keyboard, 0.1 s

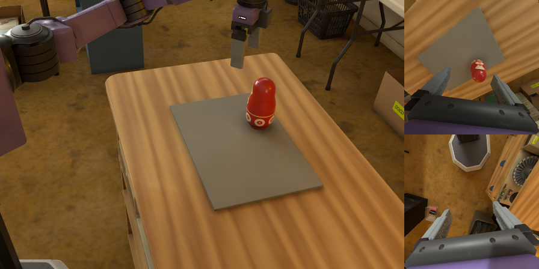R -328 514 403, 0 100 0, 69 0 72, 94. L 123 535 922, 0 100 0, 44 0 90, 94. Base. Camera 768, 3 65 76, 100 -4 0

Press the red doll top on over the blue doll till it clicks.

esc
